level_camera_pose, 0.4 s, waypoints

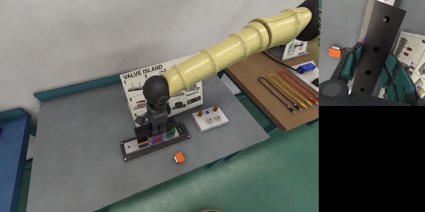R -5 548 281, -2 100 0, -35 -1 94, 46. Base. Camera 1544, 1 82 58, 100 -2 0
R499637320498600500465499594046 B500500500

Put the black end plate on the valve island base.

R499644320498600500465499594036
